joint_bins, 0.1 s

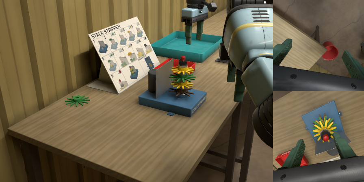R joints 2 137 37 83 130 -93 56, 515 -378 290, -1 0 -100, 58 82 -1, 62. L joints 138 18 -67 97 -70 115 -93, 428 57 287, 0 0 -100, 0 100 0, 110. Torso joints 343. Base. Camera 581 824 629, 12 -90 -42, -99 -12 -2

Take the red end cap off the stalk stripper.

121 130 132 118 127 127 138 144 128 128 128 128 128 128 128 255 128 128 128 128
